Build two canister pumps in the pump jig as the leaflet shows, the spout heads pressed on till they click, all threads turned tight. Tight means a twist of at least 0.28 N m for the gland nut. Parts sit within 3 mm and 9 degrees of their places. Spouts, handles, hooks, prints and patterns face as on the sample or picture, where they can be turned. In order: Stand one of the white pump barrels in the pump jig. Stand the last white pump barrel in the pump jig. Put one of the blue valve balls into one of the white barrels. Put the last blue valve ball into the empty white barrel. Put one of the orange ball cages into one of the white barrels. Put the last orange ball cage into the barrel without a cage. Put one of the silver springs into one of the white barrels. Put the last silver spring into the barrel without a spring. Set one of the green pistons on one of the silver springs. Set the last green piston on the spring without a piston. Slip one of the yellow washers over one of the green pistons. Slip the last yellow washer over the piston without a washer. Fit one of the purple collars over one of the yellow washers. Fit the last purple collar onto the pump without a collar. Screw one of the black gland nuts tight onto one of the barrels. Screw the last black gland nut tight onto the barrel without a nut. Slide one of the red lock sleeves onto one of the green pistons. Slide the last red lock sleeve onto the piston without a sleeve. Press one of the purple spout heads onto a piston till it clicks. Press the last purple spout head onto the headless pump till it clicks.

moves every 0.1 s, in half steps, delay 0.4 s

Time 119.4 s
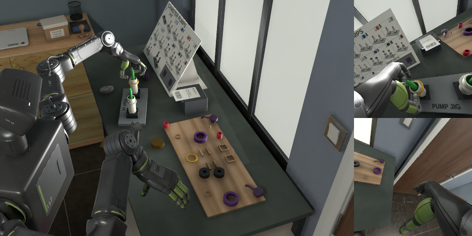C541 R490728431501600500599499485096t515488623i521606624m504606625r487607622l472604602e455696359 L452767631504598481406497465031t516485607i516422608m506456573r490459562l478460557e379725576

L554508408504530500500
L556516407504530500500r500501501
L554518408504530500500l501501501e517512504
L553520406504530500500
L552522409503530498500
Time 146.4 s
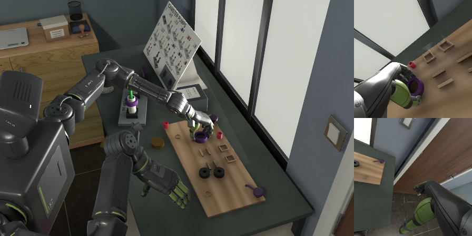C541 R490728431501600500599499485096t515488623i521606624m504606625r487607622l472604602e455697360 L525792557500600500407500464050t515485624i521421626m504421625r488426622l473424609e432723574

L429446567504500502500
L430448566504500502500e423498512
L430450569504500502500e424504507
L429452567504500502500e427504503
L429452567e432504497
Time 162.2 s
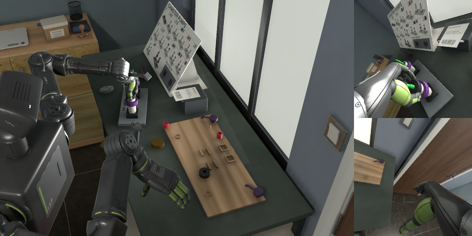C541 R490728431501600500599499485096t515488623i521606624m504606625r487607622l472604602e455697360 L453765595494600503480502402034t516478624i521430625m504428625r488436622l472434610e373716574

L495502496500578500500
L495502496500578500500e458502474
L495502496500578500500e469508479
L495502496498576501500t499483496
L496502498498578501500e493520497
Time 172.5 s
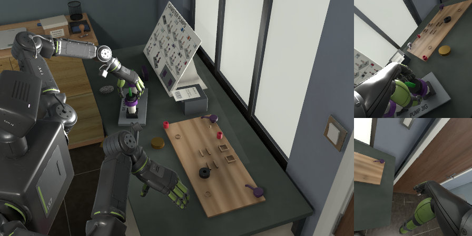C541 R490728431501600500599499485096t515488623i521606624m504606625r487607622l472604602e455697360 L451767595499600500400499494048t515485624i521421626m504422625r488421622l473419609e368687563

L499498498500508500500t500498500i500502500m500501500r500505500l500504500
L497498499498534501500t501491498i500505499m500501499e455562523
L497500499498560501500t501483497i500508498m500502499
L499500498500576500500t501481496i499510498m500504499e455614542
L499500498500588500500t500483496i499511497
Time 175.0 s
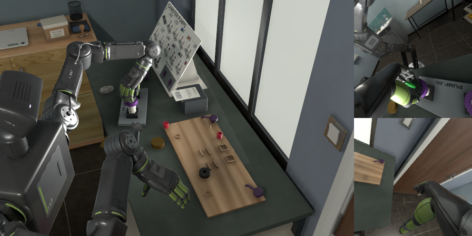C541 R490728431501600500599499485096t515488623i521606624m504606625r487607622l472604602e455697360 L452768596500600500580500561035t515479624i521428625m504429625r488435622l472433609e408707578

Lt500504500i500496500r500489500l500490500
Ll500493500
L497498499500484500500l500497500
L496498498502446499500
L496496498502414499500
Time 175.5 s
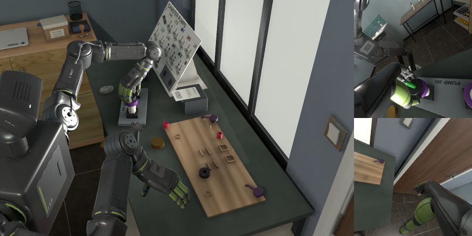C541 R490728431501600500599499485096t515488623i521606624m504606625r487607622l472604602e455697360 L452768595500600500583500556046t515484625i521422626m504424625r488428622l472426609e408707578

L497494499501402497500
L497496499501402497500t500499500
L496496498501402497500
L496496498499402498500
L496496498499400498500e422494492
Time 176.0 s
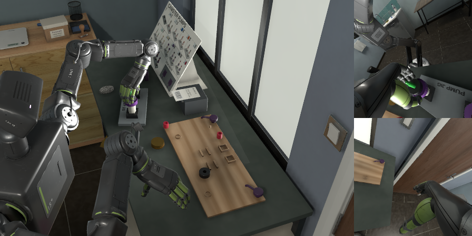C541 R490728431501600500599499485096t515488623i521606624m504606625r487607622l472604602e455697360 L452768595500600501557500582051t515486624i521421626m504421625r488420622l472419609e407706578

L496498498502402499500e402518490
L498498497502402499500e399524485
L498498497499402498500e410506476
L498498497499400498500
L499498498502402499500e439462462
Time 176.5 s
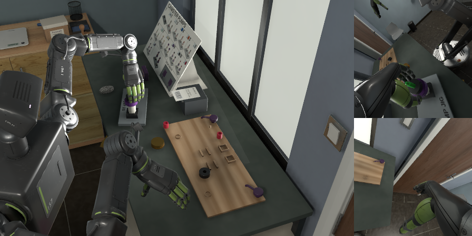C541 R490728431501600500599499485096t515488623i521606624m504606625r487607622l472604602e455697360 L452768596500600500467500594050t515485624i521421626m504421625r488420622l472419609e391699576

L499496498503402501500
L501496497502408499500t500495500i500505500m500505500r500505500l500505500
L502494499501422497500
L502496499501440497500t500495500i500506500m500505500r500505500l500505500
L502496499500466500500t500496500i500506500m500505500r500506500l500505500
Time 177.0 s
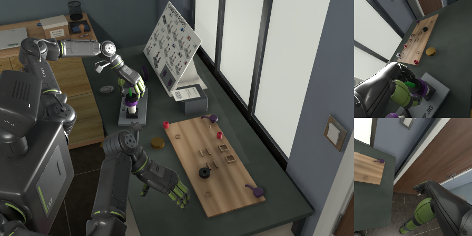C541 R490728431501600500599499485096t515488623i521606624m504606625r487607622l472604602e455697360 L451768596500600500404500529050t515485624i521421626m504421625r488420622l472419609e368697568

L502498499500486500500t500496500i500506500m500505500r500506500l500505500
L500498500500494500500t500501500i500501500m500505500r500506500l500505500
L497498499500508500500t500497499i500503499m501500500r500505500l500505500
L498498497500538500500t501489498i500506498m500501499e453562522
L499500498500562500500t501482496i500509498m500502499
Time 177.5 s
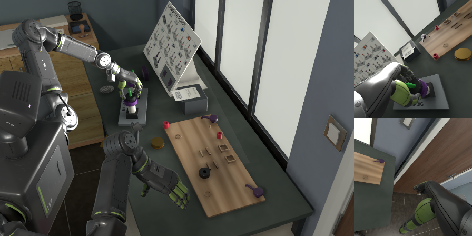C541 R490728431501600500599499485096t515488623i521606624m504606625r487607622l472604602e455697360 L451768595500600500406500466039t515481625i521427626m504427625r488426622l472425609e375674559

L499500498500578500500t501481496i500510498m500504499e461612540
L499500498498588501500
L498500497498594501500i499512498m500505499
L500500496500596500500t500484497e553560540
L500500496501596502500
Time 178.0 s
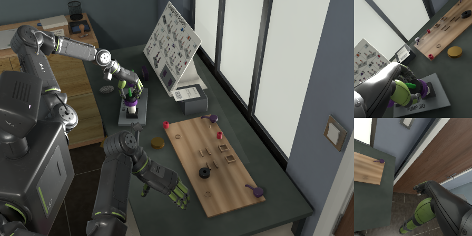C541 R490728431501600500599499485096t515488623i521606624m504606625r487607622l472604602e455697360 L452768595500600500401500489036t516479624i521428625m504429625r488434622l472432609e368686563

L498500497499596503500
L498500497499598503500
L499500498499598503500e590516520
L499500498499596503500
L498500497501596502500
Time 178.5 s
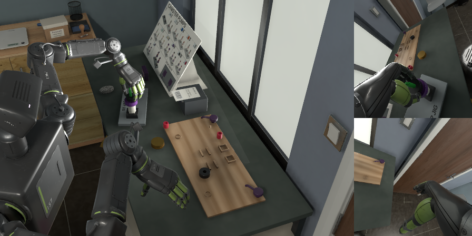C541 R490728431501600500599499485096t515488623i521606624m504606625r487607622l472604602e455697360 L452768596501600500422501562035t516478624i521428626m503429625r488434622l472432609e376706573

L498500497501588502500
L496500498499570503500
L496500498499560503500
L496500498501558502500e528484497
L498500497501560502500e527470495
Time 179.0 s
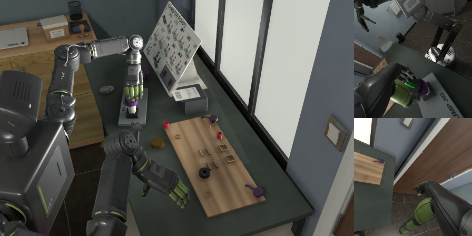C541 R490728431501600500599499485096t515488623i521606624m504606625r487607622l472604602e455697360 L452768596501600500511500599035t516478624i521428626m503429625r488434622l472432609e397712579

L498500497501562502500e525470494
L499500498500556500500t499489498i500508498m501503499
L497498499500532500500t500497500i500502500m500501500
Lt500502500i500498500m500498500r500498500l500498500
L496498498500502500500t500503500i500496500m500496500r500496500l500496500
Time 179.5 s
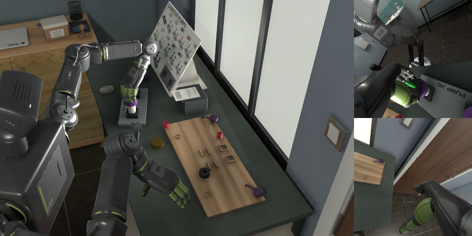C541 R490728431501600500599499485096t515488623i521606624m504606625r487607622l472604602e455697360 L452768596500600500566500575035t516479624i521428626m503429625r488434622l472432609e406710579

Lt500506500i500493500m500493500r500491500l500491500
Lt499506500m500493500r500488500l501489500
Lt499504500m500496500l501491500
Lt500501500
L497498499500476500500i500500499
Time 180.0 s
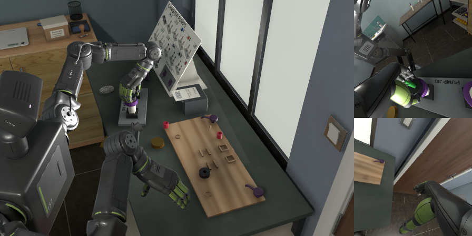C541 R490728431501600500599499485096t515488623i521606624m504606625r487607622l472604602e455697360 L452768595500600500584500555040t516481624i521426626m503427625r488432622l472430609e408708579

L497498499502438499500i500501499
L497498499502410499500m501500500
L496496498501402497500e473476498
L496496498501402497500
L496494498501402497500
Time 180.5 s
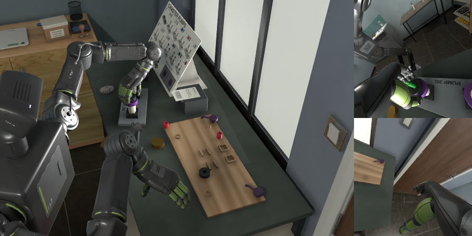C541 R490728431501600500599499485096t515488623i521606624m504606625r487607622l472604602e455697360 L452768595500600500583500556051t515486624i521420626m503421625r488420622l473419609e408708579

L499496498501402497500
L497496499502402499500e419496491
L496498498500400500500e399522489
L498498497499400498500e400522482
L498498497499402498500e412498472
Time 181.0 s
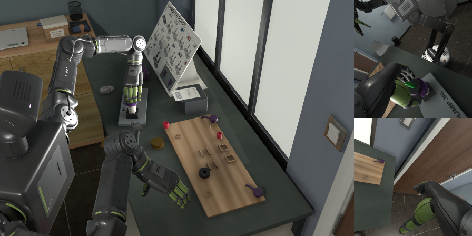C541 R490728431501600500599499485096t515488623i521606624m504606625r487607622l472604602e455697360 L452768595500600501511499599050t515486624i521421625m504421625r488420622l473419609e399701577

L498496497502402499500
L499496498502402499500e444456462
L501496497502400499500
L501496497502410499500t500495500i500505500m500505500r500505500l500504500
L502496499502426499500
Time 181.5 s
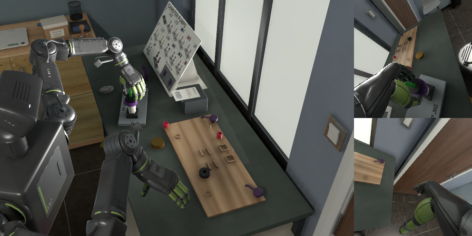C541 R490728431501600500599499485096t515488623i521606624m504606625r487607622l472604602e455697360 L452768596500600500420500560050t515486625i521421625m504421625r488420622l473419609e375701572

L502496499501446497500t499495500i500505500m500505500r500505500l500504500
L502496499501470497500t499496500i500504500m500505500r500506500l500504500
L502498499500486500500t500496500i500504500m500505500r500506500l500504500
Lt500501500i500504500m500502500r500506500l500504500
L497498499500516500500t501494499i500501500m500501499l500505500
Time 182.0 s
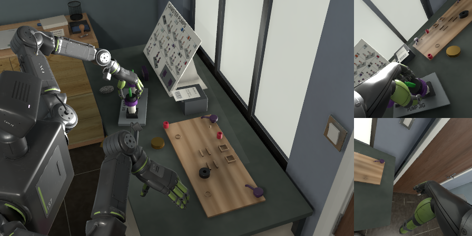C541 R490728431501600500599499485096t515488623i521606624m504606625r487607622l472604602e455697360 L451768595499600500401499484045t516484625i521424625m504423625r488423622l473421609e371680561

L496498498500544500500t501487497i500504499m500502499e446576526
L497500499500564500500t501480496i500506499m500504499
L499500498500580500500t500487498m500504499e471610541
L499500498498592501500t499490499m500506499r500501500l500502500
L499502498498598501500t499489498i500509498
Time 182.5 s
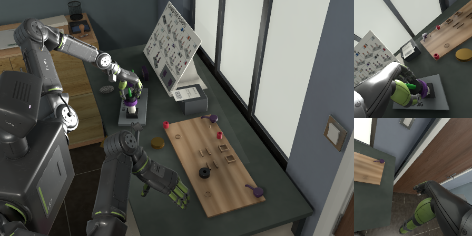C541 R490728431501600500599499485096t515488623i521606624m504606625r487607622l472604602e455697360 L452768595500600500405500469038t515481625i521428625m504428626r488432622l473428609e374676560

L501502497501602502500t499487497i500510498m500507498l500501500e563556541
L501500497501602502500t499485496
L498502497499600503500t499484496
L498502497499600503500
L499500498499600503500e589510516
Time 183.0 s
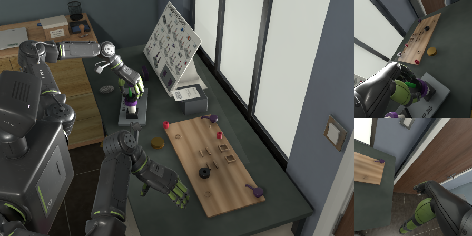C541 R490728431501600500599499485096t515488623i521606624m504606625r487607622l472604602e455697360 L451768596501600500410501543036t516478625i521427625m504428626r488433622l473431609e370703570

L499500498499602503500
L498502497499600503500t499486497m501505499
L498500497501570502500t499494499i500504499m500502499
L496500498501530502500t500501500i500499500m500499500
Lt500502500i500497500m500497500r500497500l500497500
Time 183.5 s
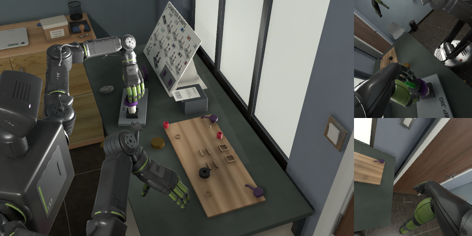C541 R490728431501600500599499485096t515488623i521606624m504606625r487607622l472604602e455697360 L452768596501600500474500597035t516478624i521428625m504428625r488433622l473431609e392710578

Lt500504500i500495500m500495500r500495500l500495500
Lt500506500i500494500m500494500r500488500l500488500
Lt499505500i500496500r500489500
Ll500493500
hold
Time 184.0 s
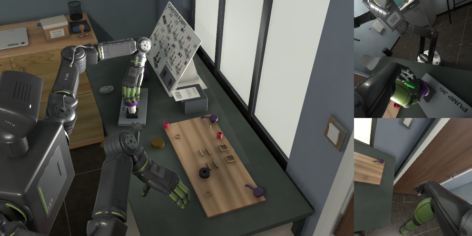C541 R490728431501600500599499485096t515488623i521606624m504606625r487607622l472604602e455697360 L452769596500600500535500594038t516480624i521427625m504427625r488433622l473431609e402713579

L499498498500488500500
L499496498502446499500
L496496498502410499500
L494494499502396499500
L496494498501392497500
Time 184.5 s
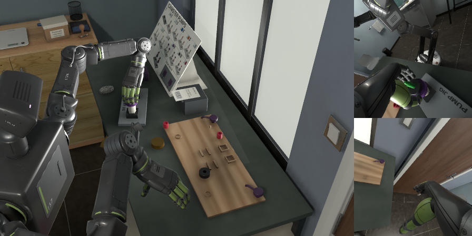C541 R490728431501600500599499485096t515488623i521606624m504606625r487607622l472604602e455697360 L452769596500600500535500594050t515485624i522421625m504421625r488420622l472419610e402713579

L499496498501390497500
L499496498501392497500
L499496498501394497500
L499496498501392497500
L499496498502392499500e465414454
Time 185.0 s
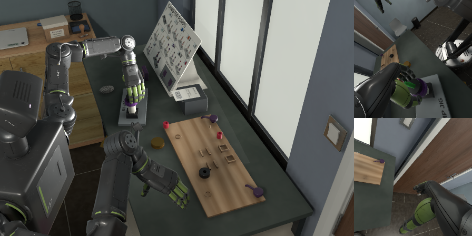C541 R490728431501600500599499485096t515488623i521606624m504606625r487607622l472604602e455697360 L452769596499600501469499595050t515485624i522421625m504421625r488420622l472418610e386707577

L499494498502398499500
L501494497501414497500
L502496496501436497500
L501498497502462499500
L499498498502484499500t500494500i499505500m500505500r500505500l500503500
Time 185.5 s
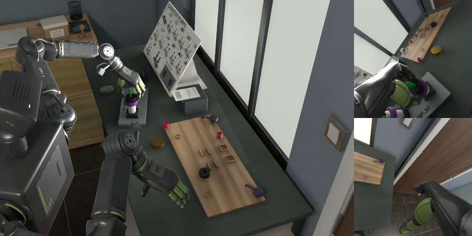C541 R490728431501600500599499485096t515488623i521606624m504606625r487607622l472604602e455697360 L451769596499600500401499513050t515485624i522421625m504421625r488420622l472418610e368693566

L499498498499494498500
Lt500494500i500505500m500505500r500505500l500503500
Lt500496500i500505500m500505500r500506500l500503500
L499496498t499500500i500505500m500505500r500506500l500504500
Lt500502500i500499500m500505500r500506500
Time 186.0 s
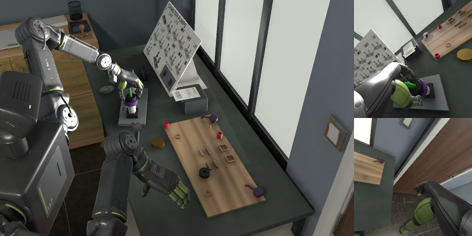C541 R490728431501600500599499485096t515488623i521606624m504606625r487607622l472604602e455697360 L452768595500600500407500463048t515484624i521422625m504422625r488421622l472419610e378672558

L499498498501508502500t500498500i500501500m500501500r500505500l500506500
L499498498500534500500t502479495i500509498m500503498l500507500
L497500499500560500500t503466489i499518495m500507497
L497502499500574500500t502469490e450618540
L497500499498582501500t501470490i499520495m501510497
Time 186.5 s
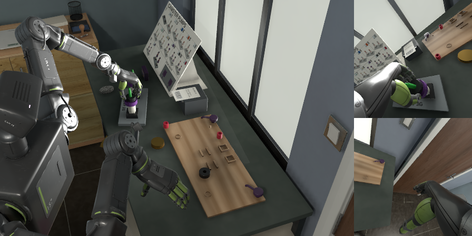C541 R490728431501600500599499485096t515488623i521606624m504606625r487607622l472604602e455697360 L452768595500600500408500462038t515481625i521427626m504429626r488430622l472424610e378672558

L500500496498586501500t502467488i500523494m501512496e520582540
L501502497500588500500t502464486i499525493m501513496
L501502497501588502500t503461484i499526492m501514496
L500502496499588503500
L498502497499560503500t502461484
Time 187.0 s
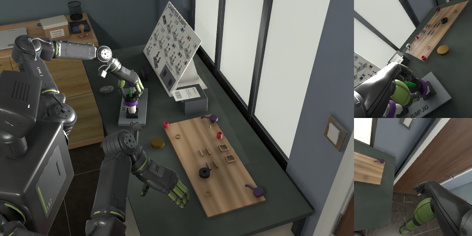C541 R490728431501600500599499485096t515488623i521606624m504606625r487607622l472604602e455697360 L451768596500600500401500516034t516476624i521426625m503429625r488434622l472432610e367697567

L498502497501526502500
L498502497501506502500
hold
hold
L498502497501524502500
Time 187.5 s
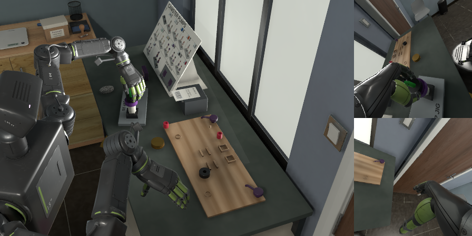C541 R490728431501600500599499485096t515488623i521606624m504606625r487607622l472604602e455697360 L452768596501600500436501577033t516476624i522427625m503429625r488434622l472432610e379709575

L498502497499558503500
L501502497499552503500
L501502497501524502500
hold
hold
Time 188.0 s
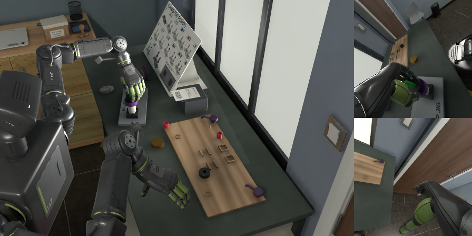C541 R490728431501600500599499485096t515488623i521606624m504606625r487607622l472604602e455697360 L452768596501600500442500582033t515476624i522427625m503429625r488434622l472432610e382709576

hold
hold
L499502498499534503500
L499502498499562503500
L499502498501546502500
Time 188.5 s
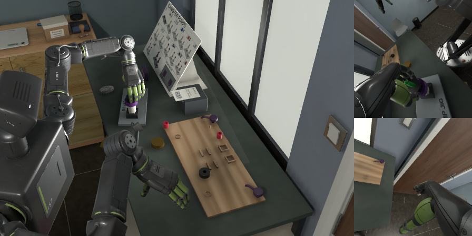C541 R490728431501600500599499485096t515488623i521606624m504606625r487607622l472604602e455697360 L452768596501600500468500595033t515476624i522427625m503429625r488434622l472432610e388711578

L498502497501516502500
hold
hold
L496502498500536500500
L498502497501564502500
